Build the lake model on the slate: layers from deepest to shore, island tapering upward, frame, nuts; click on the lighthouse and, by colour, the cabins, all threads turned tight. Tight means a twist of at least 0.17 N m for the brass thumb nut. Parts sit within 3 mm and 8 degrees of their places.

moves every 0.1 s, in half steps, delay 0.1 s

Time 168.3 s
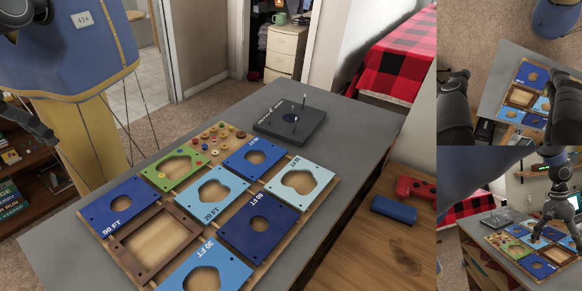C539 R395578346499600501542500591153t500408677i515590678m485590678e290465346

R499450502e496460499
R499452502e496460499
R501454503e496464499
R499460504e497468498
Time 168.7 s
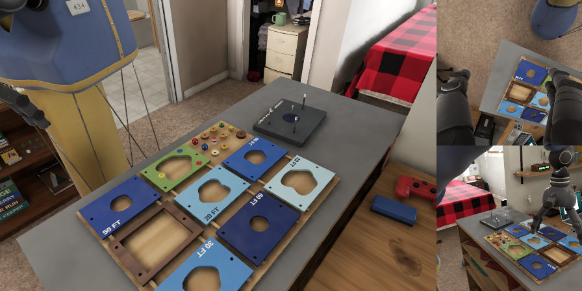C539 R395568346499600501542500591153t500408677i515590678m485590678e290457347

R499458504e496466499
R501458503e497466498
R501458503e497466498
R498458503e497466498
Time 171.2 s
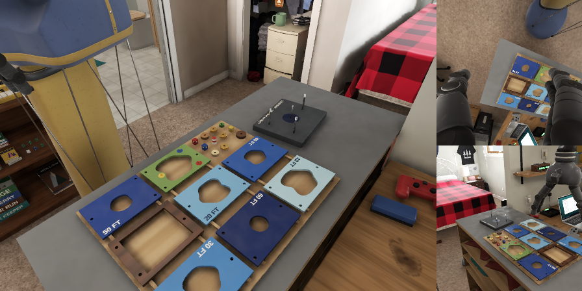C539 R396552345503600506542493591153t500408677i515590678m485590678e287445343

R506514502505500496500e486536488
R506516502506498494500e488538490
R509520501506498494500e489542488
R509520501506498494500e489544488
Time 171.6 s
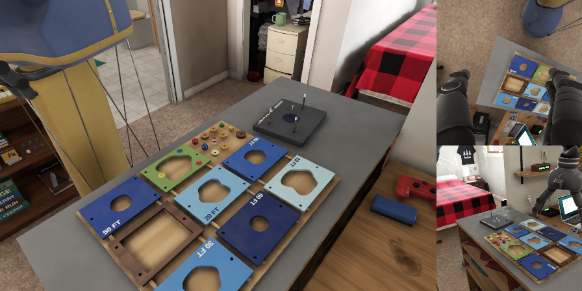C539 R398556344506599510540488591153t500408677i515590678m485590678e285451341

R511520502509498494500e492548487
R512522503509496494500e494546487
R516526505507496493500e496546488
R518526505507496493500e496546488
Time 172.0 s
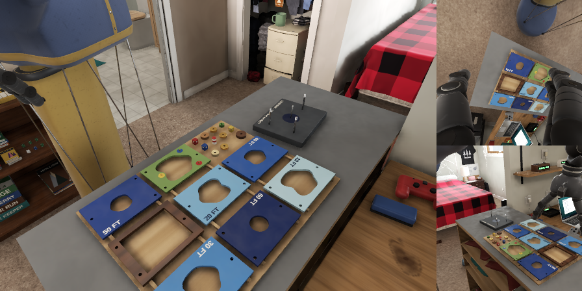C539 R401562344511598517537480591153t500408677i515590678m485590678e284464337

R520528506509496494500e503550485
R523530508509494494500e507552483
R527530510507494493500e508554484
R528530511507492493500e511552483
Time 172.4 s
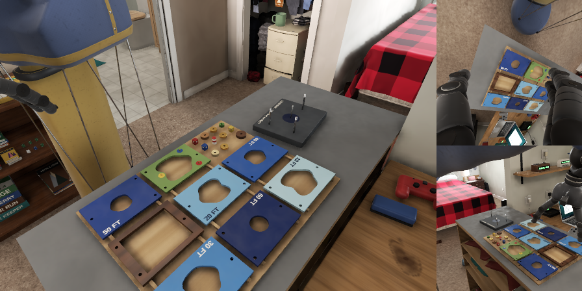C539 R405568345515596524533473590153t500408677i515590678m485590678e285473334

R532530514508492491500e513554484
R534530513508492491500e514548485
R537532517509490494500e522548481
R539532521509490494500e529552481
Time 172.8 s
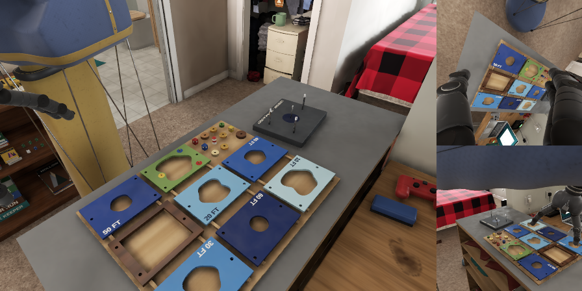C539 R412575347519593531526465590153t500408677i515590678m485590678e288486330

R543530521507490493500e531552482
R545530522505488492500e533544483
R547530523507488493500
R550528526507486493500
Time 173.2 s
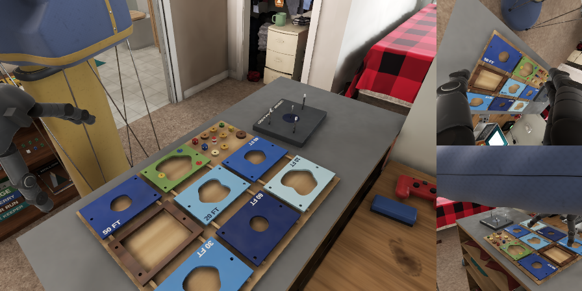C539 R422583351520590538516458590153t500408677i515590678m485590678e296498325

R551526528505486492500
R554526531505486492500
R555524533504484493500e554528483
R555522533503484495500e561516483
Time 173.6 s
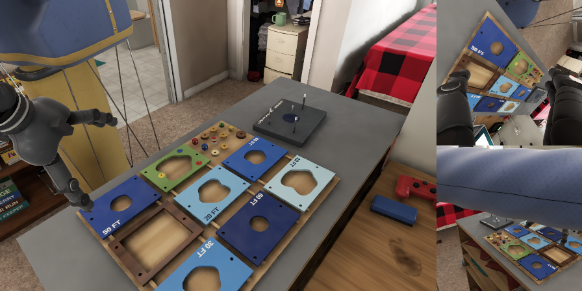C539 R434589357521587545504453588153t500408677i515590678m485590678e307509321

R566522538503480492500e574518482
R576526545503476492500e592526479
R575524542502478494500e590524483
R561518538499482494500e571518489
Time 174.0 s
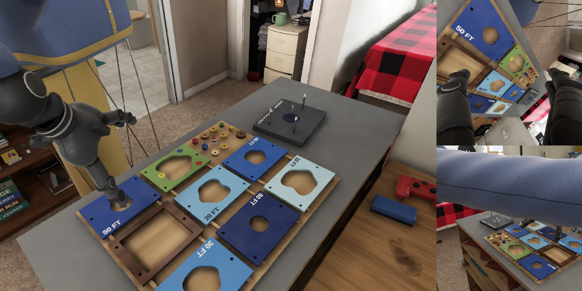C539 R448595365517584551488451586153t500408677i515590678m485590678e327515317

R552512534499482494500e565508492
R549510535499482494500e569504493
R551508531496482495500e571500494
R553508532496482495500e573494495
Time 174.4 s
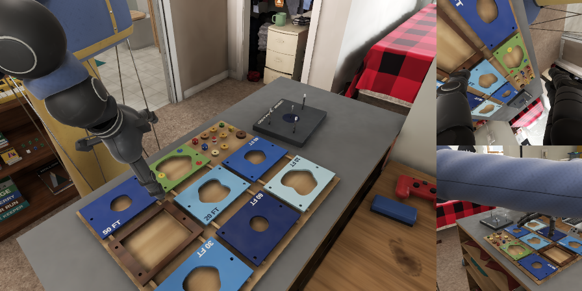C539 R460599372513584553474452584153t500408677i515590678m485590678e343516315

R552506530496482495500e573494498
R549504527495482497500e572486499
R545502527492484497500e571484501
R544500524492482497500e572482504
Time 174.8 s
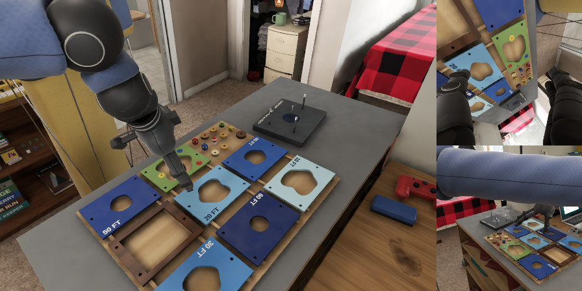C539 R470601377509585552463454581153t500408677i515590678m485590678e355514315

R542498520492482497500e572474504
R541498517491484496500e566472505
R540496516491484496500e565470507
R537494512489484498500e566466509
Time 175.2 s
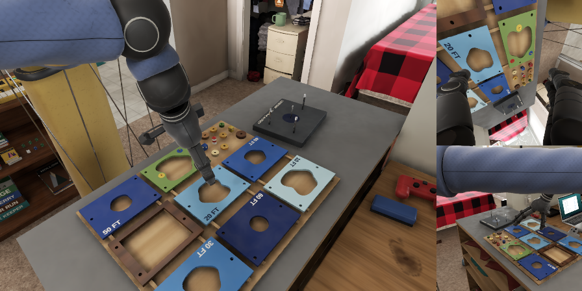C539 R479601380504588548451460578153t500408677i515590678m485590678e371509316

R538496504489486498500e561466509
R539496492488488497500e553462511
R539496480485490497500e552462512
R539496473485490497500e551466517
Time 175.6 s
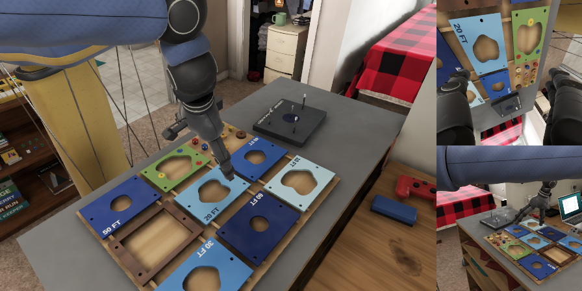C539 R489601380500592540441468574153t500408677i515590678m485590678e387499319

R541494467485492497500e549464516
R540492464484492499500e548460517
R537488465484492499500e546456518
R533490464484494499500e541468517
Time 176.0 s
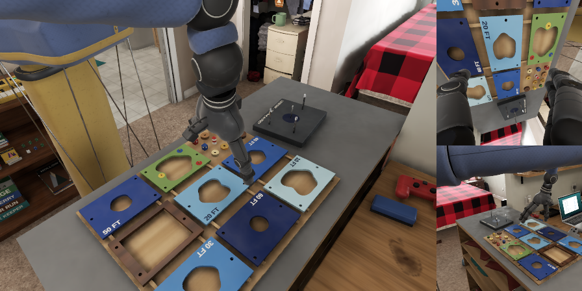C539 R498601371499595530436476573153t500408677i515590678m485590678e397490322

R533480464483494496500e537464517
R527484465483494496500e536466519
R527482465485494497500e531466518
R526480467487494498500e533470519
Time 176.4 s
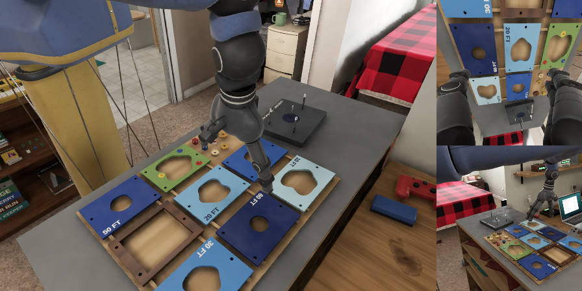C539 R505598363499598520433484572153t500408677i515590678m485590678e402483325

R524478468487496498500e527468518
R521478471487496498500e525472516
R519480472488496500500e523478515
R516480475488496500500e522480514
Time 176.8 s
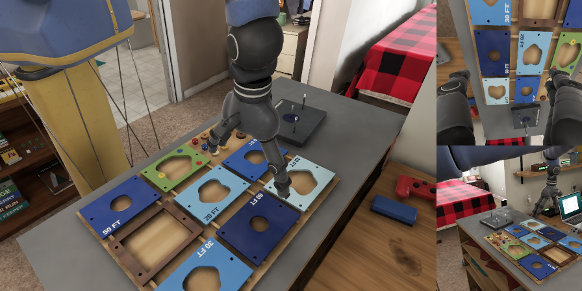C539 R511594354499599510429492570153t500408677i515590678m485590678e409474329

R514480478489498498500e520484513
R513480480491498499500e516480513
R511484483493498500500
R509486487494498498500
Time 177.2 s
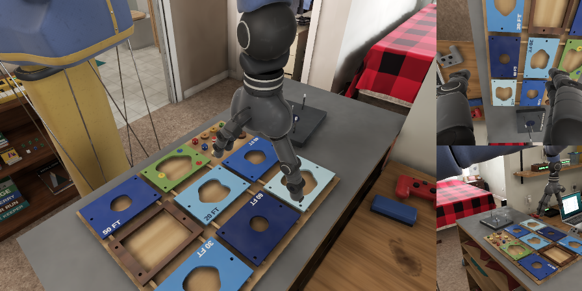C539 R514591349500600504428497569153t500408677i515590678m485590678e411470331

R507488490496500499500
R503490492496500499500
R502492497
hold
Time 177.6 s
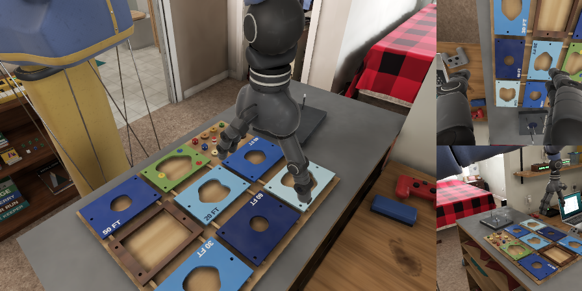C539 R516589346500600501427499569153t500408677i515590678m485590678e412469332

Re507498504
hold
hold
hold
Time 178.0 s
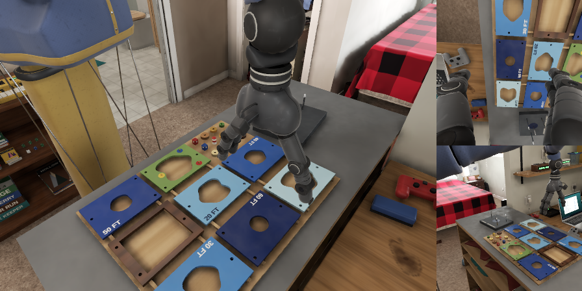C539 R516589346500600500427500569153t500408677i515590678m485590678e413467333

hold
R498496503
R497494505
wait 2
R499496504
hold
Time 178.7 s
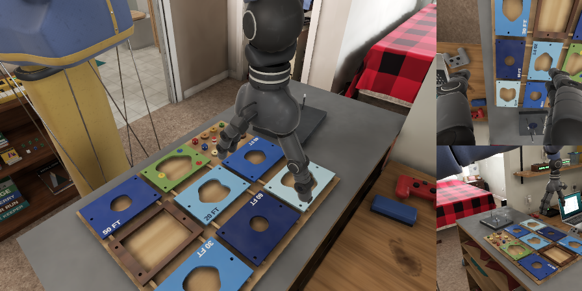C539 R515588346500600500427500569153t500408677i515590678m485590678e412467333

Rt500503500i500497500m500497500
R499506502t500512500i500489500m500489500
R499518502501500503500i500489500m500489500
R498538503t500510499i500490499m500490499
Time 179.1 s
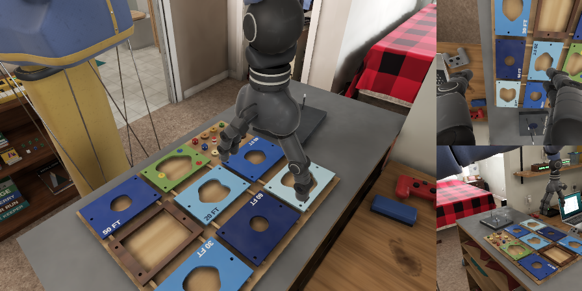C539 R515590346500600500427500569143t500416677i515582679m485582679e413468333

R499556504t500500501i500499500m500499500
R499566502t500509503i500492502m500492502
R498570503t500500499i500498500m500498500
R498568503t500501498e514538500
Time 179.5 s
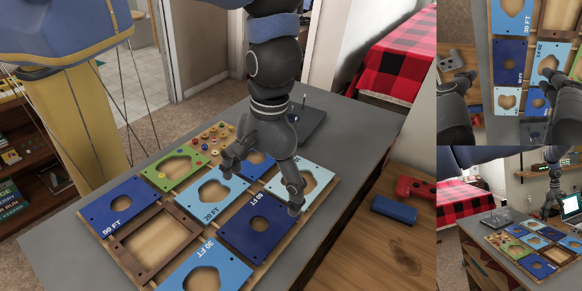C539 R515605346498600501427498569126t500425678i515573679m485573679e416477333

R498564503t500500499i500500499m500500499
R499548504t500514502i500490501m500490501
R498530503t500503500i500498500m500498500
R499512502t500497499i500503499m500503499
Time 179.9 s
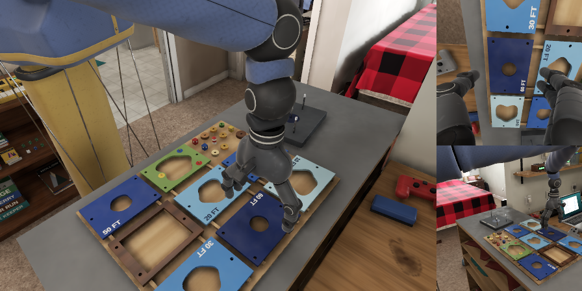C539 R516616346498600501427498569116t500431678i515569679m485569679e419482333

Ri500506499m500506499
hold
hold
hold
hold
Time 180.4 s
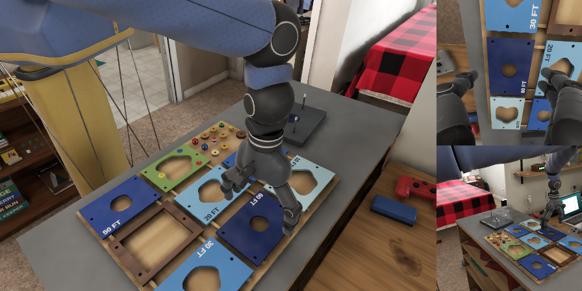C539 R515617346499600501427499569127t500425677i515574678m485574678e419483333

R498506503
R496518502
R496534499500498500500
R496544499
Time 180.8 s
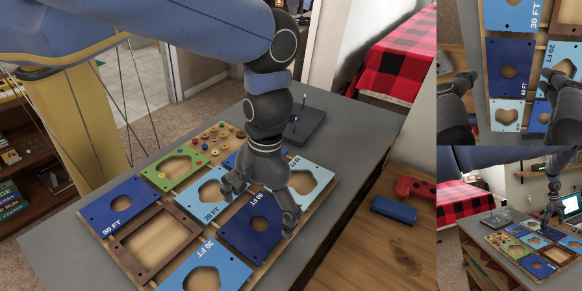C539 R515622346499600501427499568127t500425677i515574678m485574678e419486333

R496544502
R496538502
R496528502
R498516503
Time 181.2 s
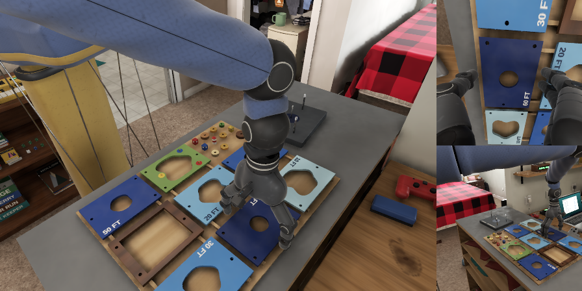C539 R514631345498600501427498568127t500425677i515574678m485574678e420490333

R499506504
hold
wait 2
R499498502
R499500502
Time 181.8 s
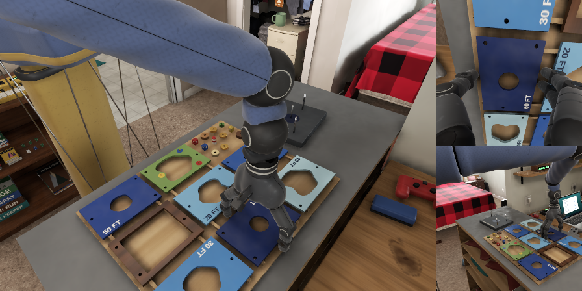C539 R515632346499600501427499568127t500425677i515574678m485574678e421492333

R498502503
Re508500505
R499500502
R499500502
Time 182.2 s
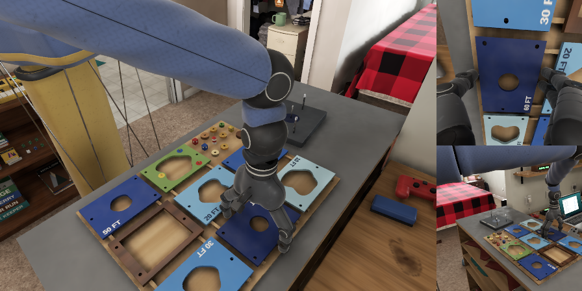C539 R514633346499600501427499568128t500424677i515574678m485574678e421492333

R499496502
Rt500499500
hold
hold
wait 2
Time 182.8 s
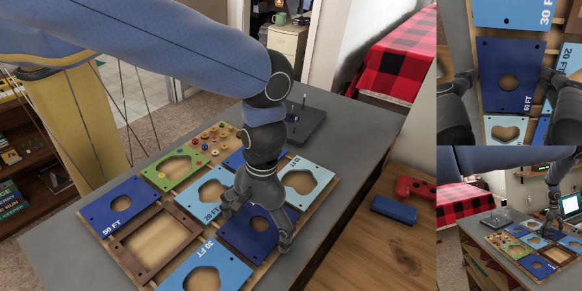C539 R514633346499600501427499568129t500423677i515574678m485574678e421492333

R499500504
Rt500505500i500496500m500496500
R499502502t500513500i500488500m500488500
Ri500488500m500488500
Rt500506500i500494500m500494500
Rt500502501i500496501m500496501
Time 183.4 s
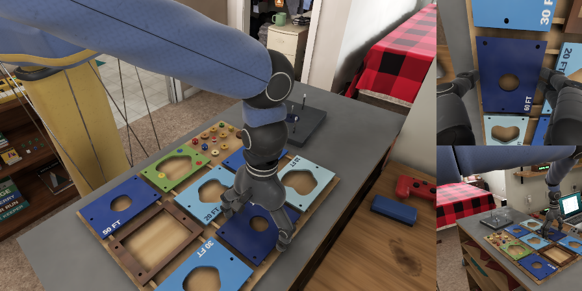C539 R515633345499600501427498568117t500430676i515569678m485569678e422492333

R498500503t500515502i500486502m500486502
Rt500527501i500477501m500477501
Rt500531500i500475501m500475501
R499500502t500533499i500473500m500473500
R499488502i500472500m500472500
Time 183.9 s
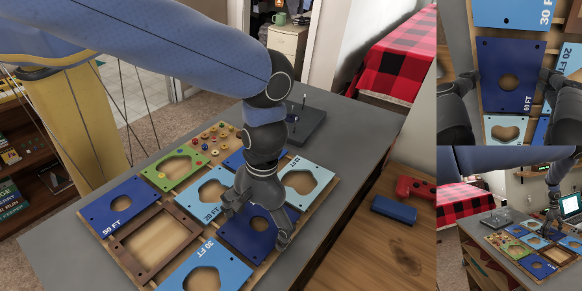C539 R515633346499600501427498568114t500431677i515567678m485567678e421492333

R499472504
R502442508i500473500m500473500
R503418514
R509410537500498500500
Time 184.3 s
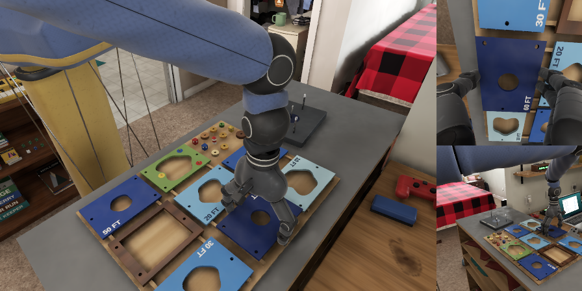C539 R515623347499600501427499568114t500431677i515567678m485567678e419486333

R518418560e518460517
R531446585500498500500e539472528
R540470603500496500500e555488536
R541488613e564500542
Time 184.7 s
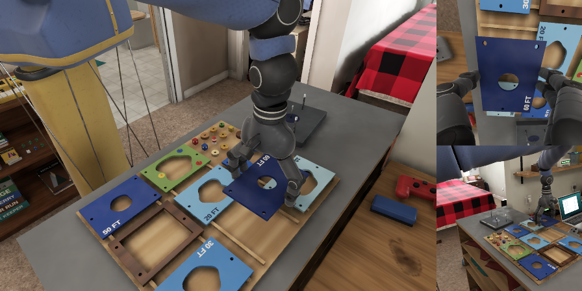C539 R520611361500600501426499567114t500431677i515567678m485567678e422479336

R541494616500496500500
R540496617
R539496616502496501500
R539498616502496501500e568508557
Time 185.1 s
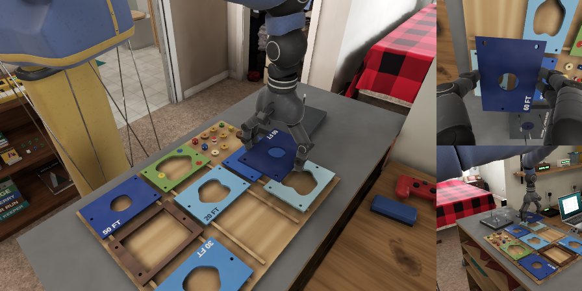C539 R531610389499600500424499565114t500431677i515567678m485567678e440480348

R541496616e568506561
R542496618501496498500e566512563
R540496617e568514568
R540496617500496500500e565514572
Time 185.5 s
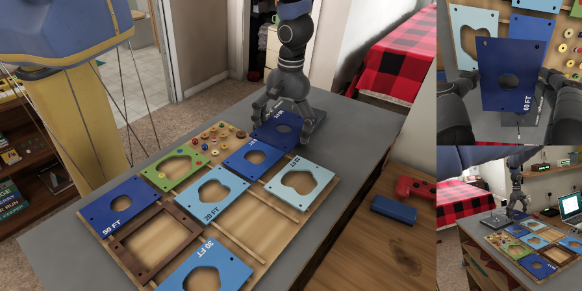C539 R540610414499600501422499563114t500431677i515567678m485567678e455480362

R540498617e563514575
R540498615501498498500e559512577
R540496615501496498500
R536500605
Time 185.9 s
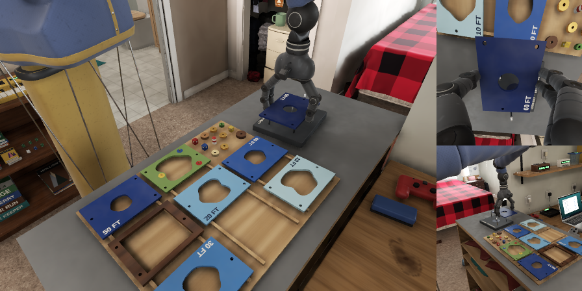C539 R548610436499600501421499561114t500431677i515567678m485567678e465482375

R530504589500498500500
R520510561
R510514533501498498500
R504508512
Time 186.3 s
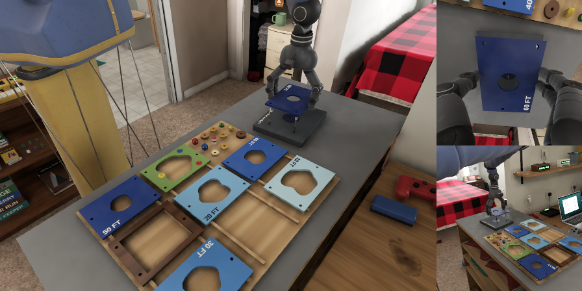C539 R555612452498600501420498560114t500431677i515567678m485567678e475485390

hold
hold
R498496503
R498498503
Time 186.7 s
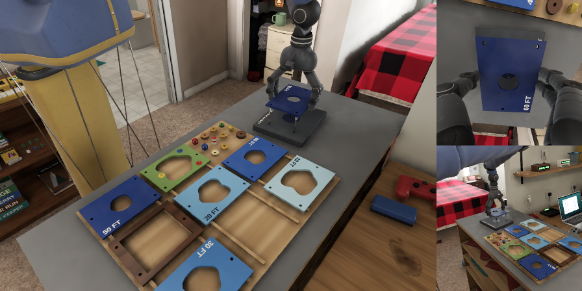C539 R555613453499600501420499559114t500431677i515567678m485567678e475486390

R498502503
R499506502
R499504502
R499502502
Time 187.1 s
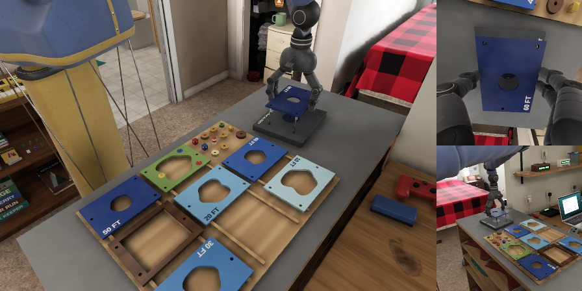C539 R555614453499600501420499559114t500431677i515567678m485567678e475487390

R498502503
R498504503
R498504503
R499504502
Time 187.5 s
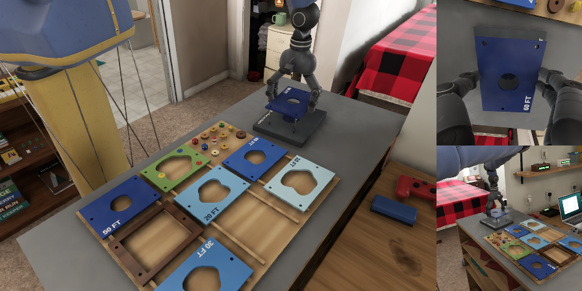C539 R555616453499600501420499559114t500431677i515567678m485567678e475488390

R501504503
R499504502
R498502503
R498500503
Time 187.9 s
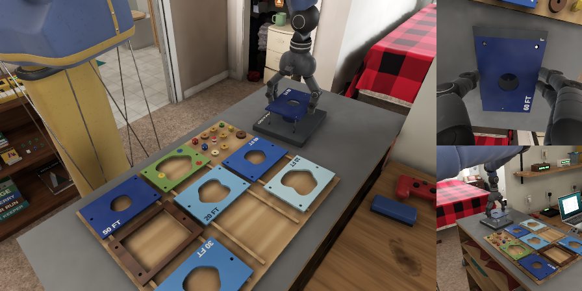C539 R555617453499600501420499559114t500431677i515567678m485567678e476489391

hold
hold
hold
R501510503
R499524502
